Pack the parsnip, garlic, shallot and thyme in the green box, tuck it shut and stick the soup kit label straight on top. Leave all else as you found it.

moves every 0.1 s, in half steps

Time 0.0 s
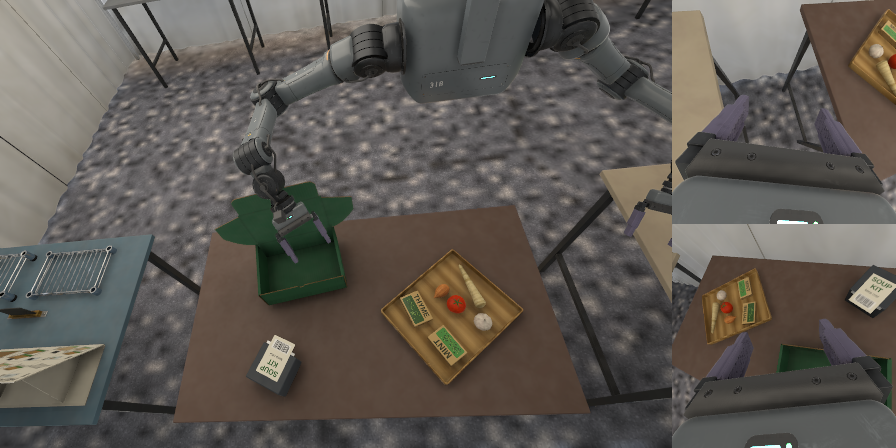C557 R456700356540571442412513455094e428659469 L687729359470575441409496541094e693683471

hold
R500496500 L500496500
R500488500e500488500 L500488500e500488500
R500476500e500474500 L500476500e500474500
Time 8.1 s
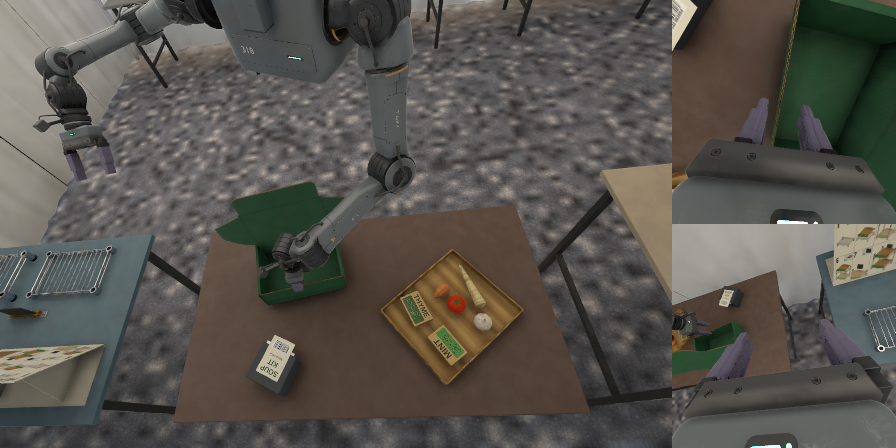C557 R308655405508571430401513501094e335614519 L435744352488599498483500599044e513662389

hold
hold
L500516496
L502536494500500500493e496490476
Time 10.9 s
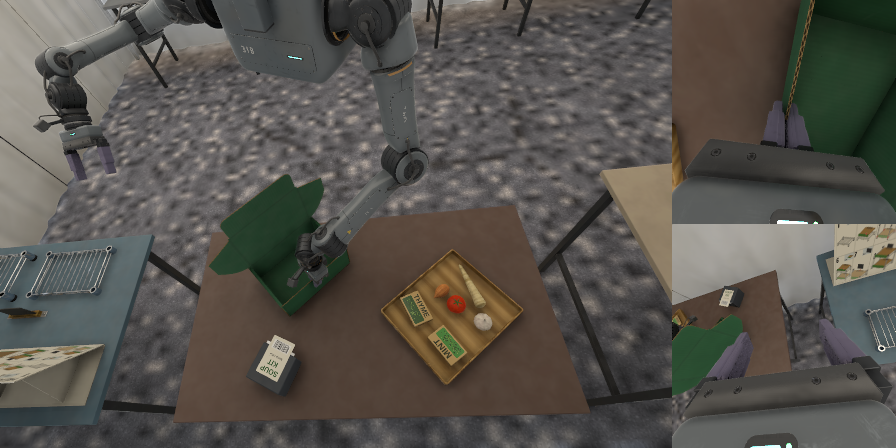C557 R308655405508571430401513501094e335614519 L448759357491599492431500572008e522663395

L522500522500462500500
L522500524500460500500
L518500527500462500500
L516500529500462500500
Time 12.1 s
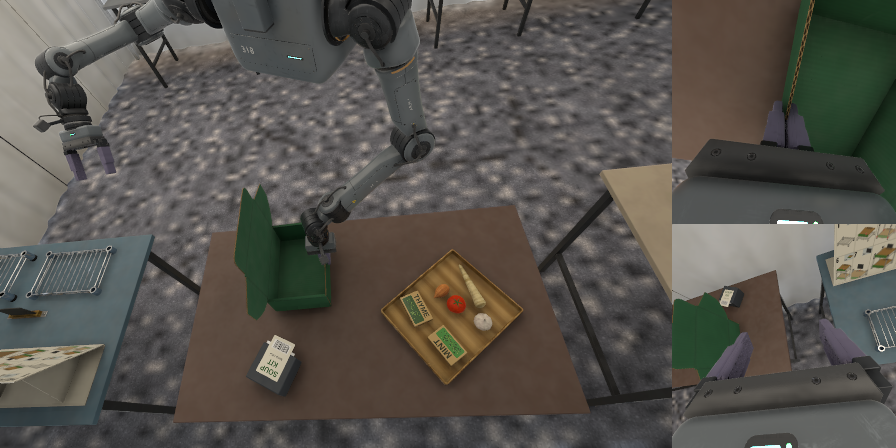C557 R308655405508571430401513501094e335614519 L456759376501599488400500492008e530665415

L497500532500462500500
L495500533500462500500
L493500533500462500500
L490500531500462500500
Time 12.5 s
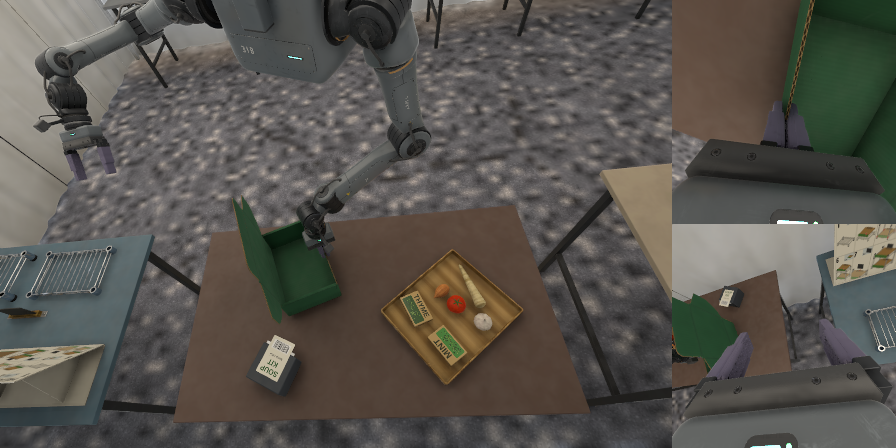C557 R308655405508571430401513501094e335614519 L454759383505599488407500463008e528666419

L486500529500462500500
L486500529500462500500
L482500530500462502500e474504524
L480500528500462502500
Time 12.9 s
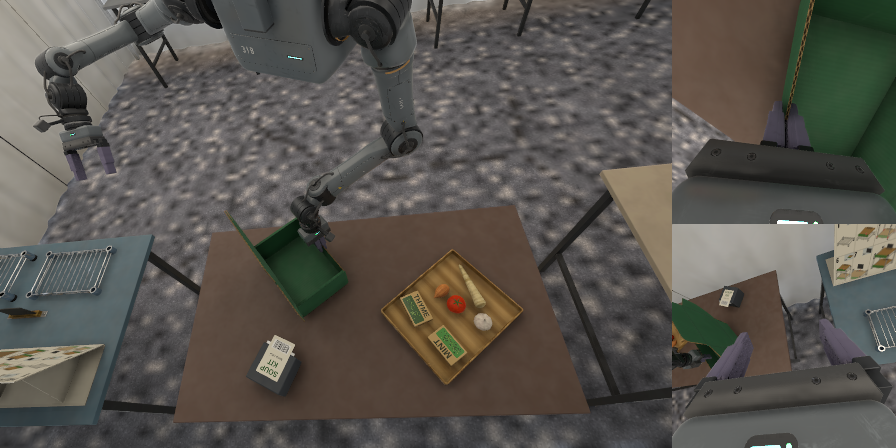C557 R308655405508571430401513501094e335614519 L451759390507599490422500438008e523666423

L478500526500462500500
L478500522502462500500
L476500522500462500500
L476500520500462500500
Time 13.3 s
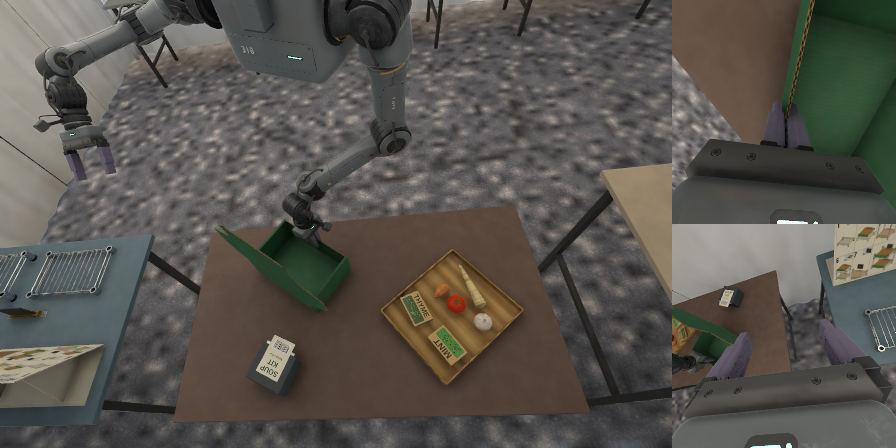C557 R308655405508571430401513501094e335614519 L446759395510599493443500418008e516667426

L475500518500462500500
L473500514500466502500
L479498512500474502500
L487498509500480500532
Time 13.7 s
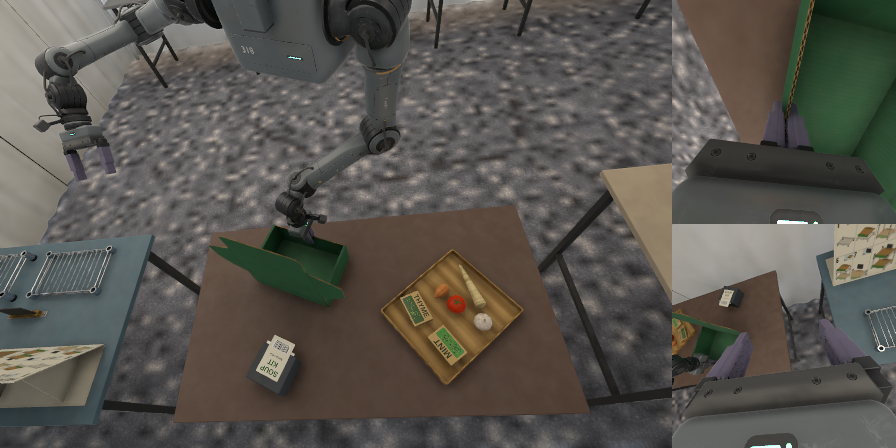C557 R308655405508571430401513501094e335614519 L441759398511599496463500407008e509667428

L492500505
hold
L500500500500500500500
hold
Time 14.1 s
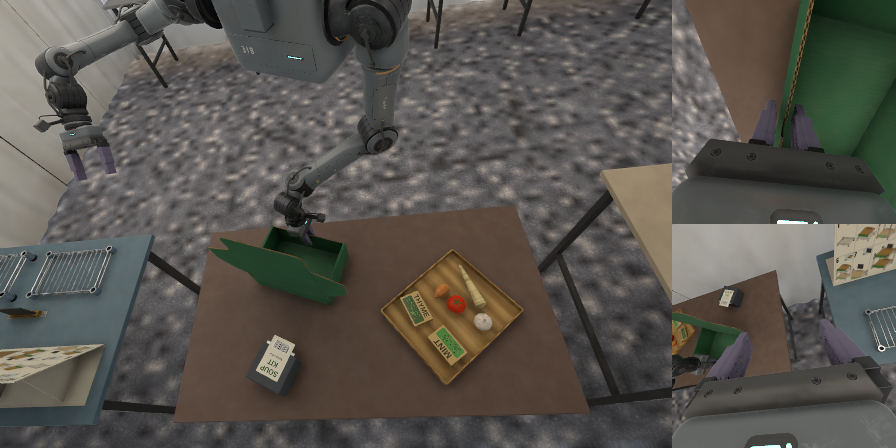C557 R308655405508571430401513501094e335614519 L441759398512599496466500406031e508667429

hold
hold
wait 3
L502486500500500500508
L502468500
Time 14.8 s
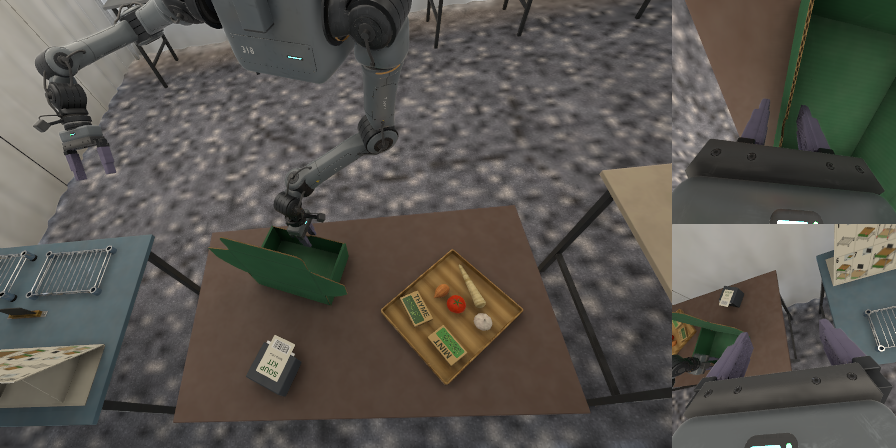C557 R308655405508571430401513501094e335614519 L441758398512599496466500406040e508667428

L500450498
L500438498
L500434498
L502436500
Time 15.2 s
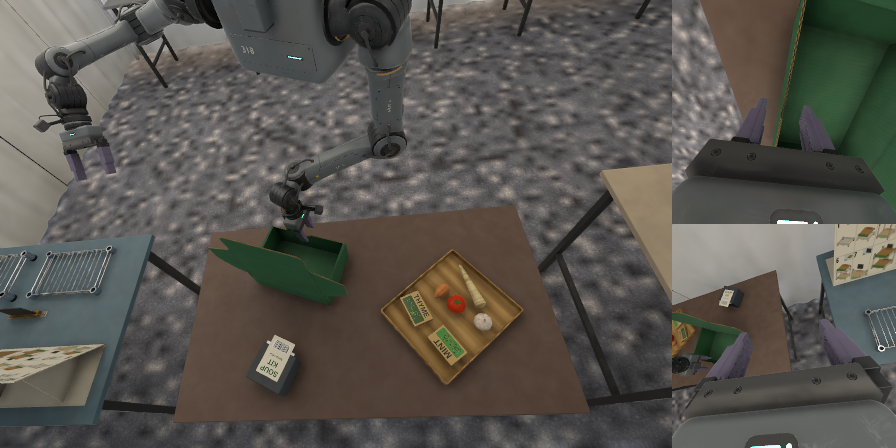C557 R308655405508571430401513501094e335614519 L441745398511599496466500406048e514667421

L500446502
L500462502
L500482500
hold
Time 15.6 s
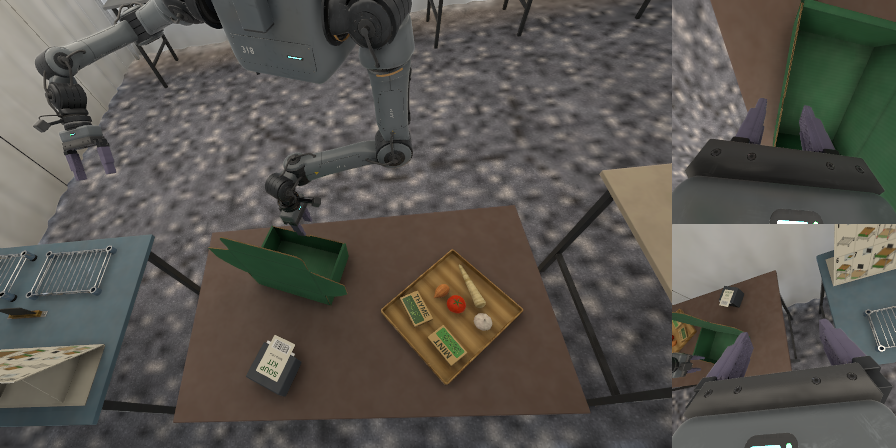C557 R308655405508571430401513501094e335614519 L441737398512599496466500406048e517667414

L500500500
hold
hold
L504500498
L512504495498502500500
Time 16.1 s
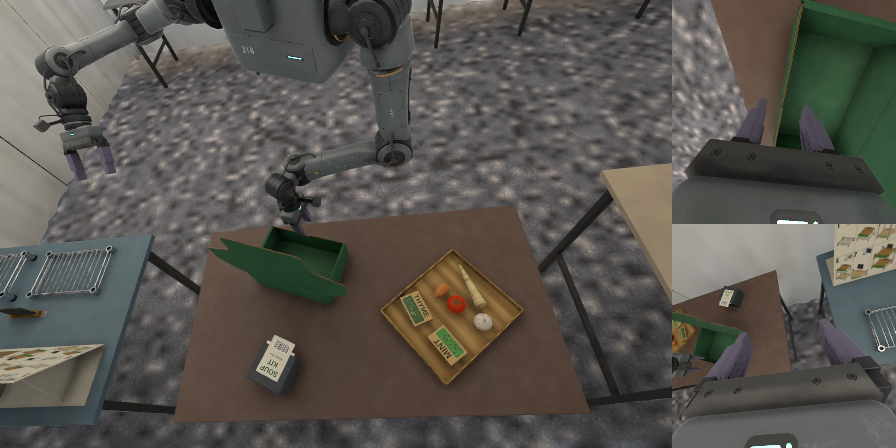C557 R308655405508571430401513501094e335614519 L441737398512599496466500406048e517667414

L525508490494504498500
L537512485492506499500
L548514478492508497500
L560514475490512495500
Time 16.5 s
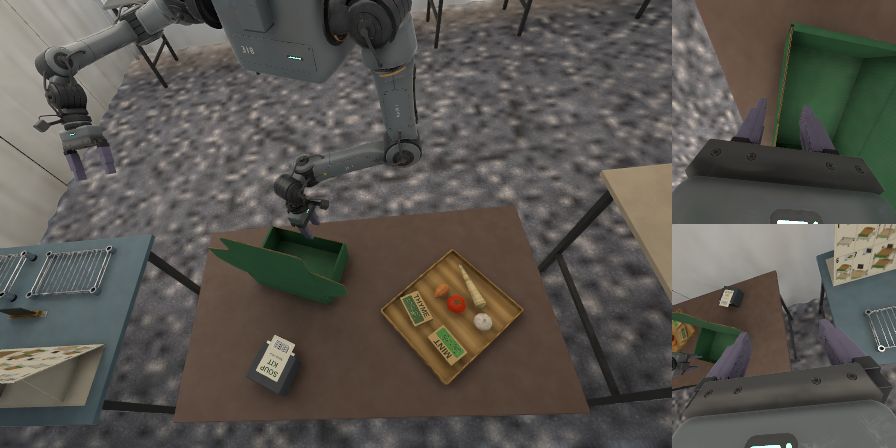C557 R308655405508571430401513501094e335614519 L449739395513599490462496408048e524666412

L572514470488514495500
L582514467488516495500
L590512469487518493500e567478481
L596508466485520491500e572470476
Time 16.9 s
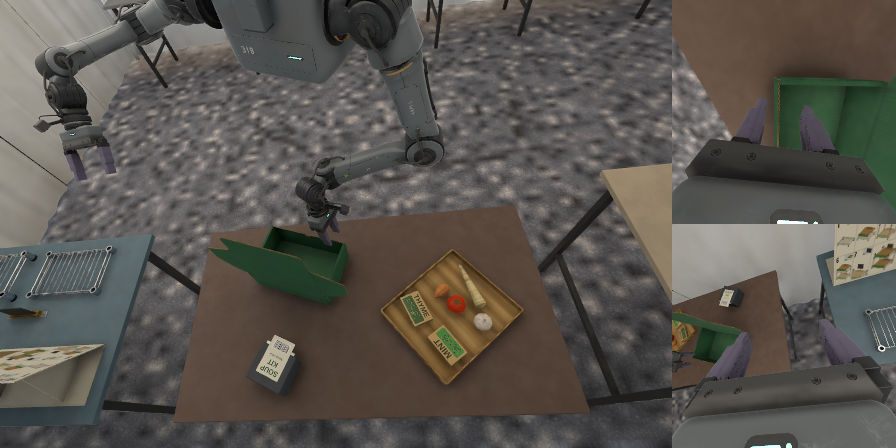C557 R308655405508571430401513501094e335614519 L466742388515597479451489414048e538662407

L602504466485522491500e580460472
L606498465485524491500e584454471
L608492469487526491500e584446469
L608484473489528491500
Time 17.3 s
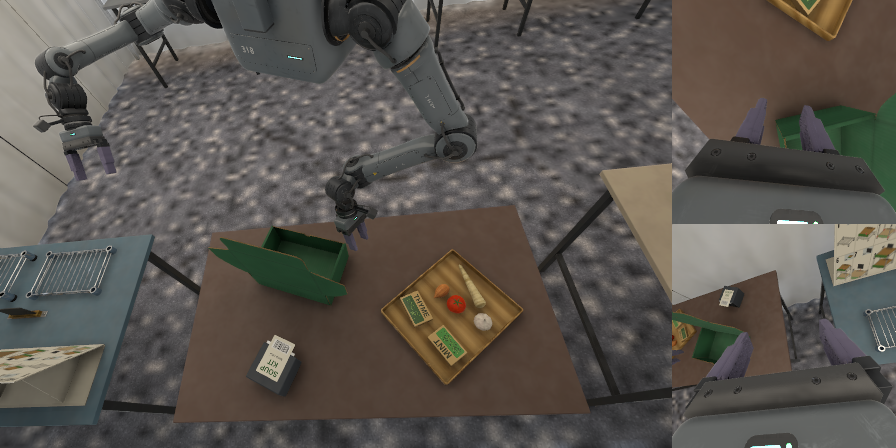C557 R308655405508571430401513501094e335614519 L489741380516593466435484426048e556652401

L608478473491528491500
L605474478493528489500
L601470480493528489500
L595464482495528490500
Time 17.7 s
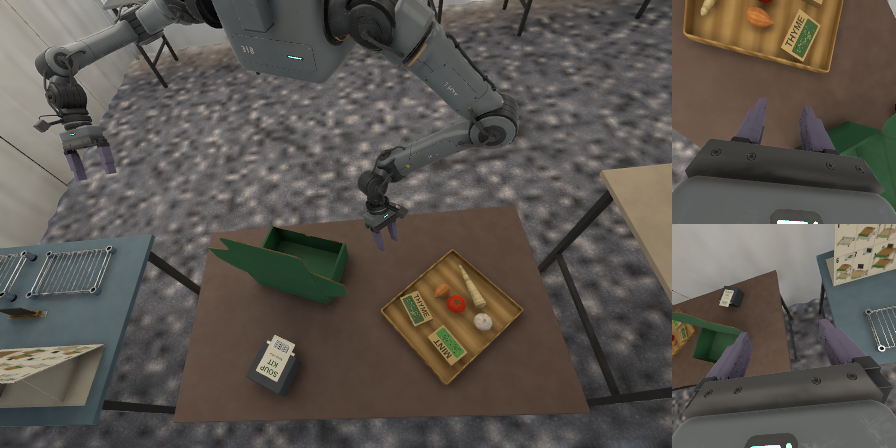C557 R308655405508571430401513501094e335614519 L512736375515589457419486443048e572636394

L591460487497526490500
L584460491499526490500
L576460494499524492500
L568458495501522492500
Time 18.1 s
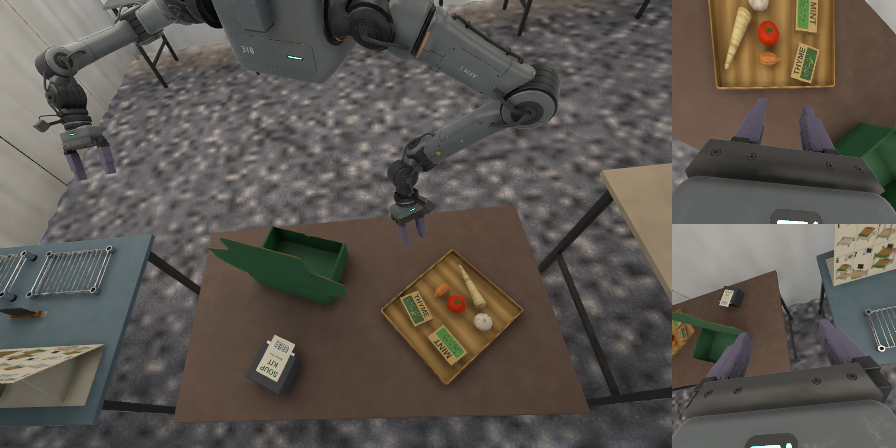C557 R308655405509571430401513501094e335614519 L531727373512588453409491460048e582616389

L560458497501520492500
L550460500502516494500
L544464500504514494500
L536470499504512494500
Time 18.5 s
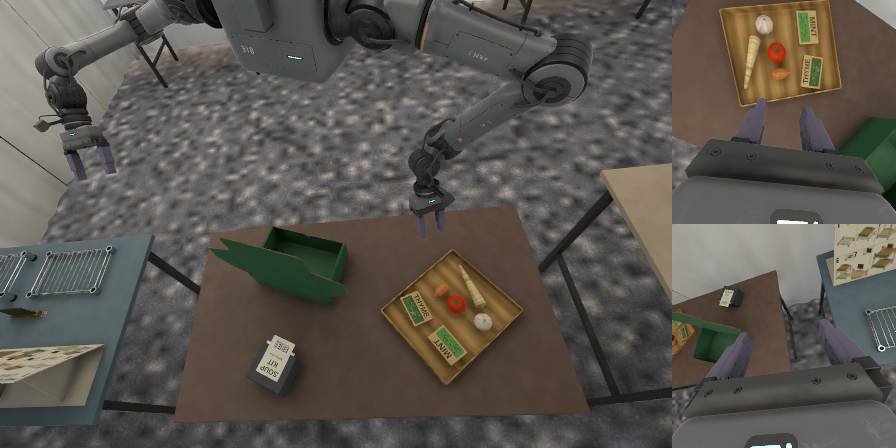C557 R308655405508571430401513501094e335614519 L542718372510588453404497472048e586600384

L528474500502510496500
L522480502502508496500
L516486501502506498500
hold
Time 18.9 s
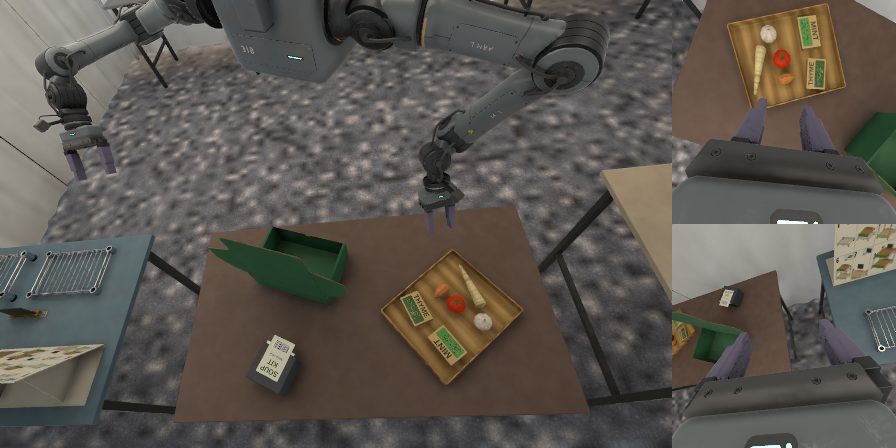C557 R308655405508571430401513501094e335614519 L547713372510588454402500479048e586592382

L502498500
hold
L500500500
hold
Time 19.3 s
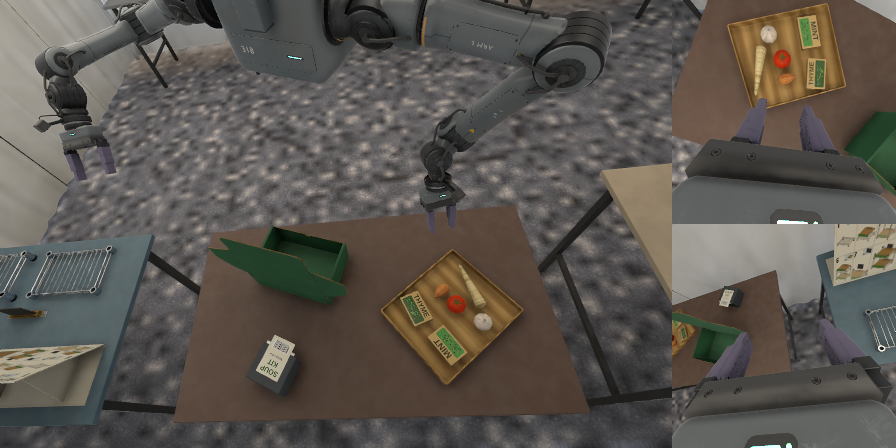C557 R308655405508571430401513501094e335614519 L548713372510588454402500479048e586592382

L502502498498500498527
L507510485496496500500
L514522473494488502500
L522536454488482503500
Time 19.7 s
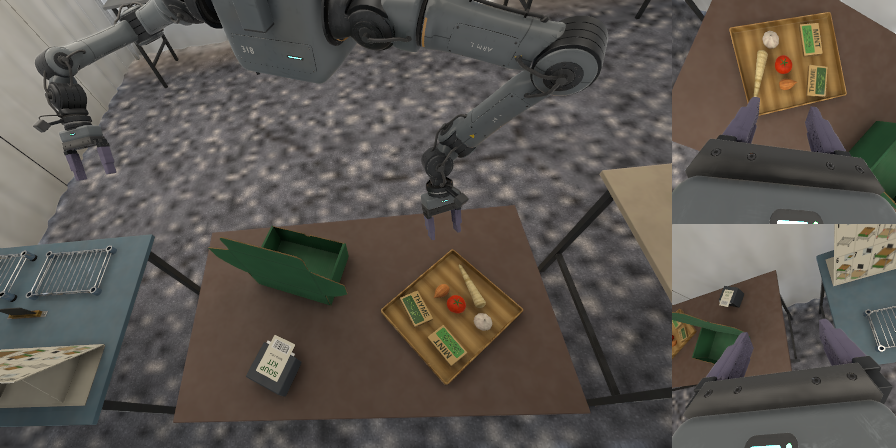C557 R308655405508571430401513501094e335614519 L550716368512587451404498473073e586594382

L531548441486478503500
L535554433486478503500
L538554429488480501500
L537556431494484498500
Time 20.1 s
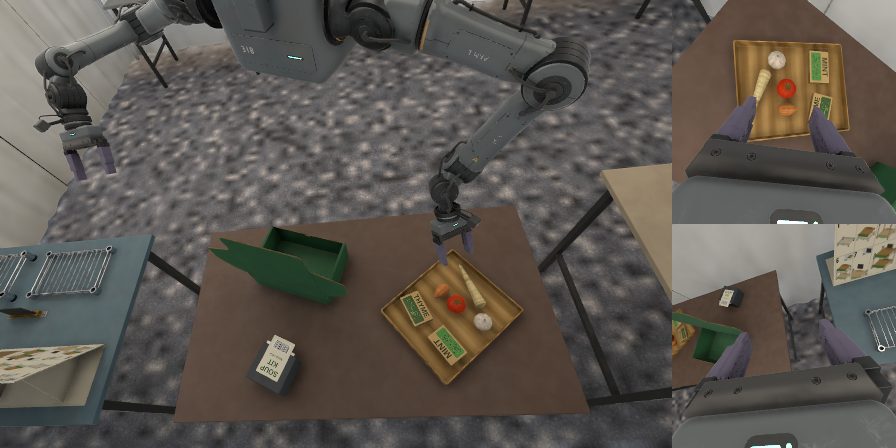C557 R308655405508571430401513501094e335614519 L558728353519582445409493459075e585603383

L537558433500488496500
L539558433504492496500
L539558433506492496500
L539556433506490496500e477546490
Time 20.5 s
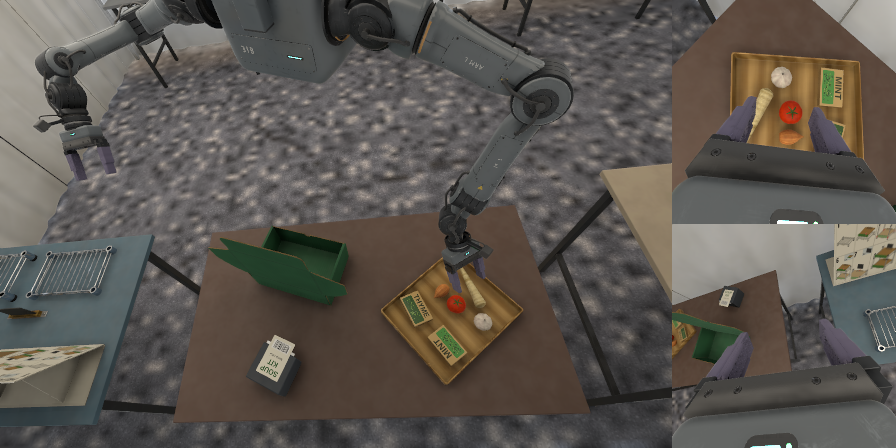C557 R308655405508571430401513501094e335614519 L566742338525582449412497452075e582611383

L537556435504490496500
L535554437502488496500
L532550445500488496500
L523538458500490496500
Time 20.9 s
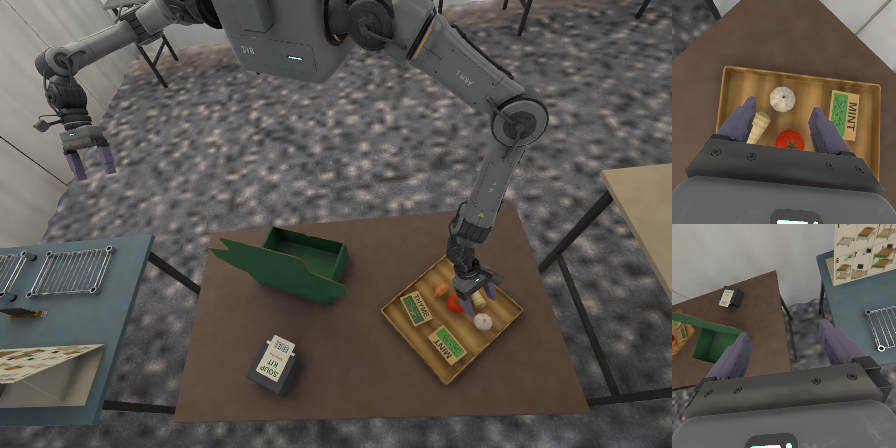C557 R308655405508571430401513501094e335614519 L573753325532582452417500445075e575623382

L516526471500494498500
L509512485500496500500
hold
L500500500
hold
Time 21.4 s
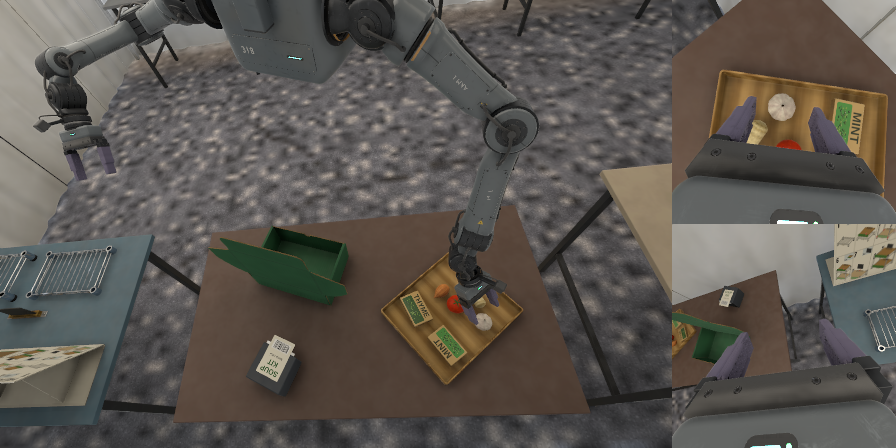C557 R308655405508571430401513501094e335614519 L575756322533582453418500443075e572628382

L500502498500500500504
L502514496
L503528492500500498495
L503542490
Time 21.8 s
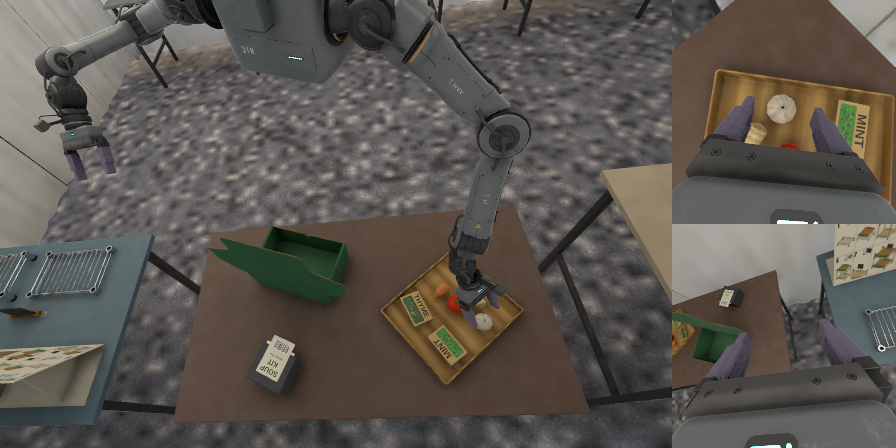C557 R308655405508571430401513501094e335614519 L575760321534581453418501443079e569631382

L507548489498500500495
L507546491
L505538492
L503530492500500500495
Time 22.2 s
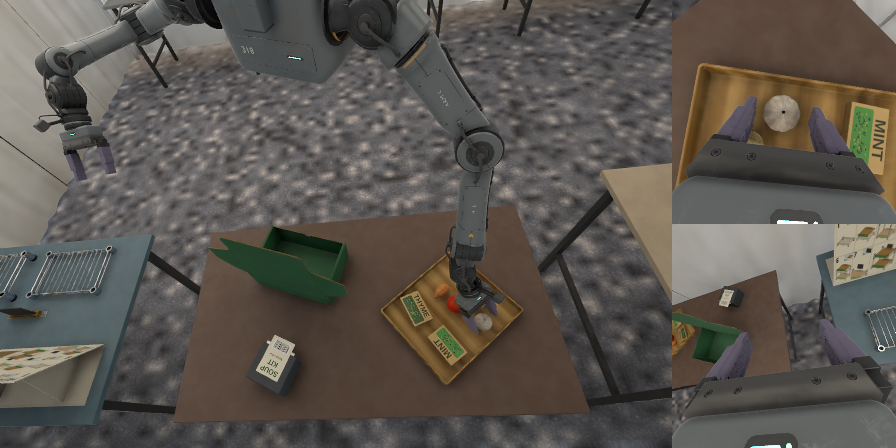C557 R308655405508571430401513501094e335614519 L577769319534581452418500443074e560641383

L504522494500500500495
hold
L502502500500500500495
L502500500500500500495
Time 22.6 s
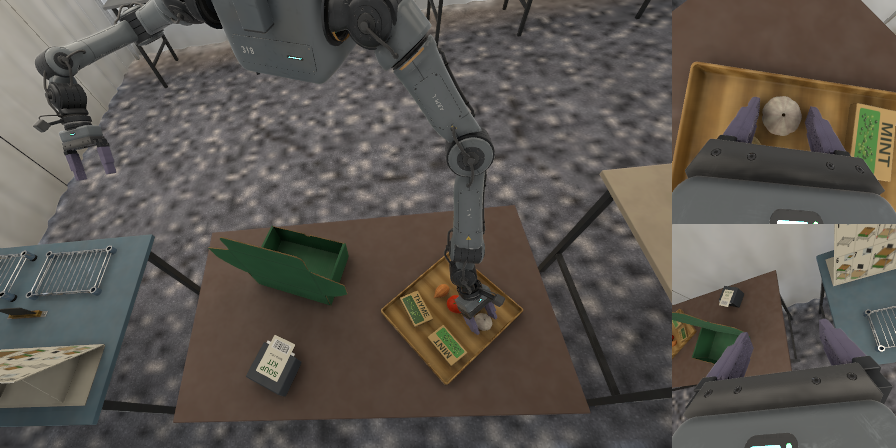C557 R308655405508571430401513501094e335614519 L577771318533581452418500443066e556645383

hold
L498500500500500500495
hold
L500500500500500500495
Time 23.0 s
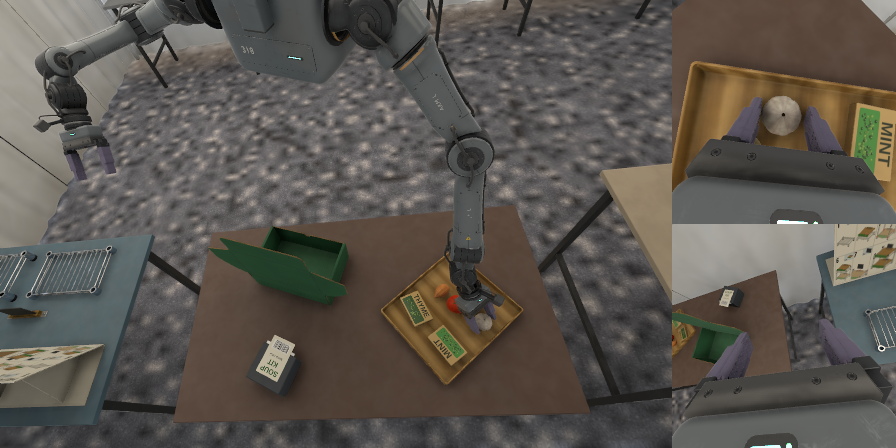C557 R308655405508571430401513501094e335614519 L577771318533581452418500443060e556645383

hold
hold
L500500500500500500495
hold
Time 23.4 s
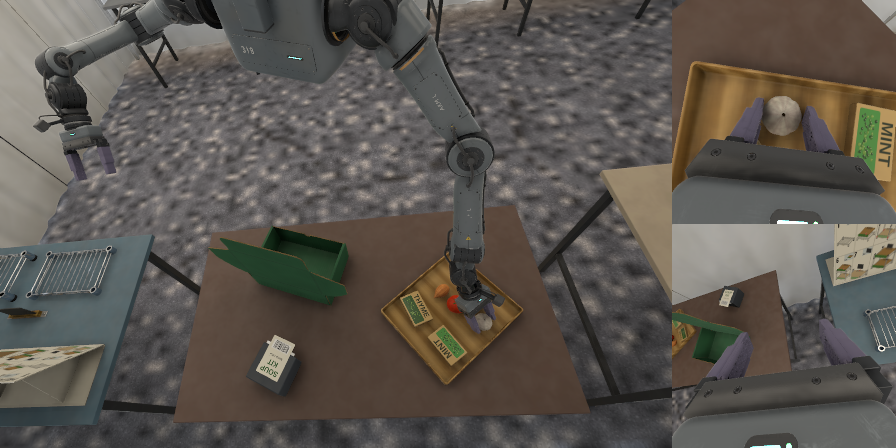C557 R308655405508571430401513501094e335614519 L577771318533581452418500443055e556645383

L500500500500500500495
hold
L500500500500500500495
L500500500500500500495
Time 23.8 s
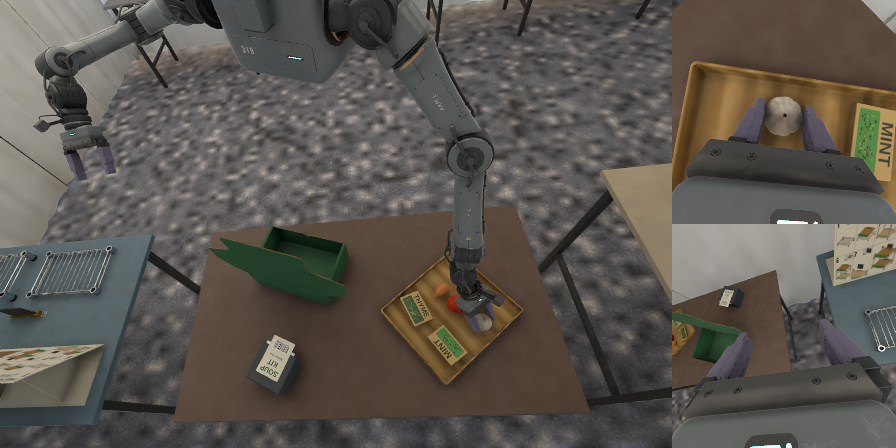C557 R308655405508571430401513501094e335614519 L577771318533581452418500443052e556645383

L500500500500500500495
L500488500
L498468502
L489444507500504500504
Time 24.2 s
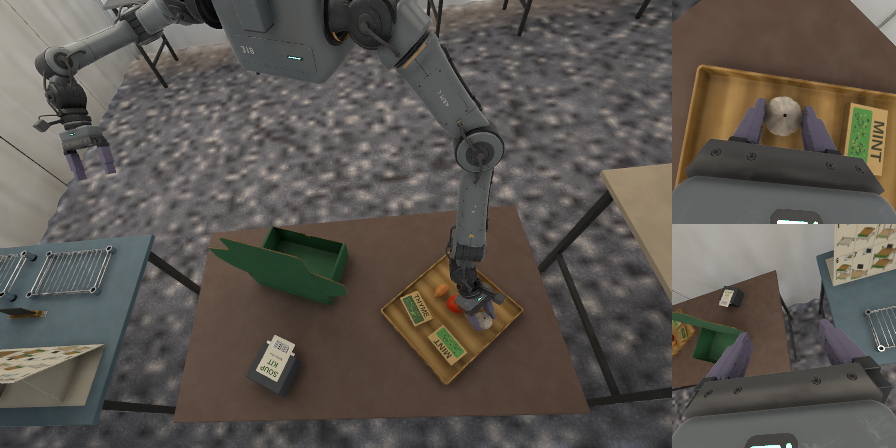C557 R308655405508571430401513501094e335614519 L577767318533581452418500443051e560641382

L473428512500508502500
L446432522500512506500
L420446530499518508500
L403466538499524510500
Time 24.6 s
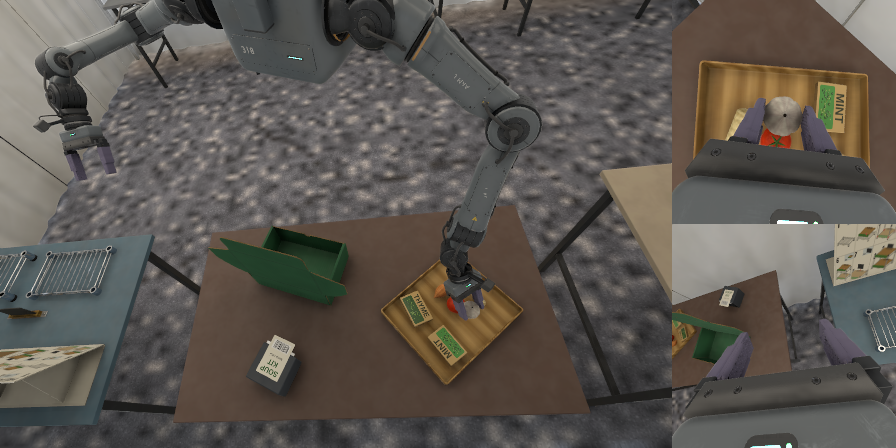C557 R308655405508571430401513501094e335614519 L563753324524582449412496453051e573627382

L395478541499526510500
L393484541499526510500
L393486539499526512500
L395486541499526512500
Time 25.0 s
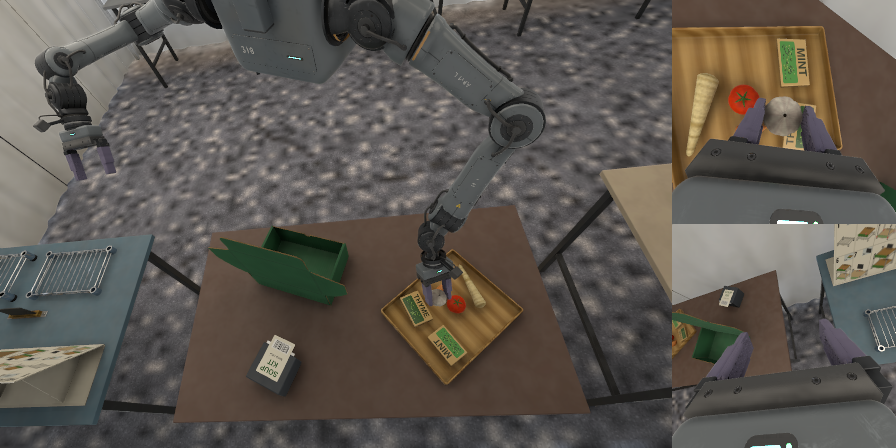C557 R308655405508571430401513501094e335614519 L540749333507583445405489471051e575624382

L395486541499526510500
L393486543499526510500
L395486543499526510500
L397486544499524508500e484520497
